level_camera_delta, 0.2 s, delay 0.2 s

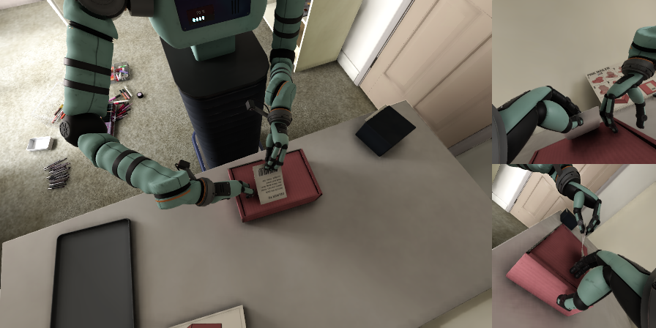R -23 597 171, 21 98 3, 97 -21 14, 43, tips 12 12 104, 18 67 106, 4 67 105. L 59 534 232, -32 65 -69, -31 61 73, 0, tips 12 -37 104, 18 -44 104, 3 -45 105. Base. Camera 1473, 0 91 40, 100 0 0

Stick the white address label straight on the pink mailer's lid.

R500503500500500501500t500500500i500500500m500500501 L504485488t501485494i499511495m501507497 B500500500
